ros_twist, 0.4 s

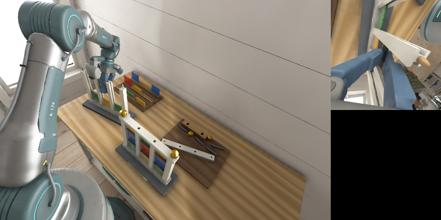R 502 314 911, -38 -5 -92, -91 -12 39, 10. Base. Camera 115 -279 1500, 60 32 -73, 56 -82 11

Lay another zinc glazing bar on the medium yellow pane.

twist: {linear: {x: 0.001, y: 0.001, z: -0.124}, angular: {x: 0.00, y: 0.00, z: 0.00}}
gripper: {position: 0.008}
cmd_vel: {linear: {x: 0.000, y: 0.000}, angular: {z: 0.000}}
